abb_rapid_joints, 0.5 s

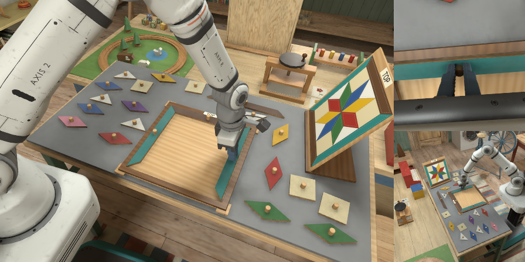R joints 45 44 108 -15 23 64, 420 -390 49, -1 -14 -99, -100 9 0, 12. Torso joints 542. Camera -98 -437 680, 66 21 -72, 30 -95 1
MoveAbsJ [44.7,43.6,108.5,-15.3,23.4,64.2], vmax, fine, tool0;
g_MoveTo 12.2;
Set_torso [541.7];

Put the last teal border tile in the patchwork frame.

MoveAbsJ [47.5,46.1,103.7,-0.3,30.0,47.9], vmax, fine, tool0;
g_MoveTo 6.9;
